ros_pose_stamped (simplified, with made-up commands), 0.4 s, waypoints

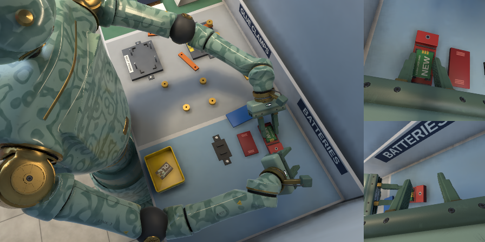R 669 -69 932, 54 62 -57, 47 -79 -41, 50. L 622 40 876, 25 -66 -70, -93 -36 0, 33. Base. Camera 421 -318 1753, -11 40 -91, 99 9 -8
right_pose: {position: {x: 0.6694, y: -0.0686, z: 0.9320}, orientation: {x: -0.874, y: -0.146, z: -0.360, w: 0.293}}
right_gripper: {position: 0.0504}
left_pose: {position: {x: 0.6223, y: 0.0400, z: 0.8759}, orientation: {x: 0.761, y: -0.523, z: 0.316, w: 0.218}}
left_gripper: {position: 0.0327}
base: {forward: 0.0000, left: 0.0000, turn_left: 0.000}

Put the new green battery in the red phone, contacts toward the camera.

right_pose: {position: {x: 0.6705, y: -0.0688, z: 0.9312}, orientation: {x: -0.874, y: -0.147, z: -0.360, w: 0.293}}
left_pose: {position: {x: 0.6228, y: 0.0404, z: 0.8803}, orientation: {x: 0.762, y: -0.524, z: 0.313, w: 0.215}}
left_gripper: {position: 0.0000}
base: {forward: 0.0001, left: -0.0001, turn_left: 0.000}
